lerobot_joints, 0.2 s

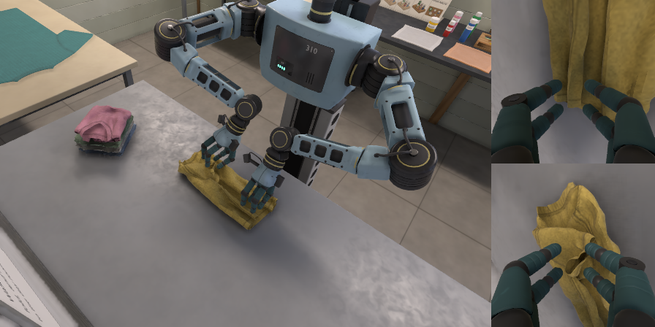R joints 88 22 -111 121 -126 92 132, 401 -80 58, 44 -23 -87, -77 41 -49, 28, tips 18 -22 131, 19 22 131, -19 22 131, -19 -22 131. L joints 78 44 -106 127 -143 76 -86, 436 116 44, 50 -1 -86, -86 0 -50, 27, tips 19 22 131, 19 -21 131, -19 -21 131, -19 21 131. Torso joints 681. Base. Camera 886 377 787, -56 -38 -74, -63 77 9
{"right_j1.pos": 87.6, "right_j2.pos": 22.4, "right_j3.pos": -111.4, "right_j4.pos": 121.0, "right_j5.pos": -126.5, "right_j6.pos": 91.8, "right_j7.pos": 132.5, "right_grip.pos": 25, "right_thumb_x.pos": 18.3, "right_thumb_y.pos": -22.1, "right_thumb_z.pos": 131.3, "right_index_x.pos": 18.6, "right_index_y.pos": 22.5, "right_index_z.pos": 131.3, "right_middle_x.pos": -18.6, "right_middle_y.pos": 22.0, "right_middle_z.pos": 130.9, "right_ring_x.pos": -18.6, "right_ring_y.pos": -22.3, "right_ring_z.pos": 131.1, "left_j1.pos": 78.4, "left_j2.pos": 44.2, "left_j3.pos": -106.5, "left_j4.pos": 126.7, "left_j5.pos": -143.1, "left_j6.pos": 75.7, "left_j7.pos": -86.0, "left_grip.pos": 24, "left_thumb_x.pos": 18.9, "left_thumb_y.pos": 21.6, "left_thumb_z.pos": 131.4, "left_index_x.pos": 18.6, "left_index_y.pos": -21.3, "left_index_z.pos": 130.8, "left_middle_x.pos": -18.6, "left_middle_y.pos": -21.0, "left_middle_z.pos": 130.7, "left_ring_x.pos": -18.6, "left_ring_y.pos": 21.2, "left_ring_z.pos": 131.1, "t1.pos": 680.8, "forward.pos": 0.0, "left.pos": 0.0, "turn_left.pos": 0.0}

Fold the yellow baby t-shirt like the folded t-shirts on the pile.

{"right_j1.pos": 89.3, "right_j2.pos": 24.7, "right_j3.pos": -109.1, "right_j4.pos": 123.1, "right_j5.pos": -121.6, "right_j6.pos": 90.4, "right_j7.pos": 130.0, "right_grip.pos": 25, "right_thumb_x.pos": 18.4, "right_thumb_y.pos": -21.9, "right_thumb_z.pos": 131.3, "right_index_x.pos": 18.6, "right_index_y.pos": 23.2, "right_index_z.pos": 130.9, "right_middle_x.pos": -18.6, "right_middle_y.pos": 22.6, "right_middle_z.pos": 131.6, "right_ring_x.pos": -18.6, "right_ring_y.pos": -22.8, "right_ring_z.pos": 131.5, "left_j1.pos": 80.6, "left_j2.pos": 44.8, "left_j3.pos": -104.3, "left_j4.pos": 127.6, "left_j5.pos": -134.9, "left_j6.pos": 77.0, "left_j7.pos": -88.9, "left_grip.pos": 24, "left_thumb_x.pos": 18.9, "left_thumb_y.pos": 22.2, "left_thumb_z.pos": 131.4, "left_index_x.pos": 18.6, "left_index_y.pos": -21.8, "left_index_z.pos": 130.9, "left_middle_x.pos": -18.6, "left_middle_y.pos": -21.5, "left_middle_z.pos": 130.6, "left_ring_x.pos": -18.6, "left_ring_y.pos": 21.8, "left_ring_z.pos": 130.6, "t1.pos": 680.1, "forward.pos": 0.0, "left.pos": 0.0, "turn_left.pos": 0.0}
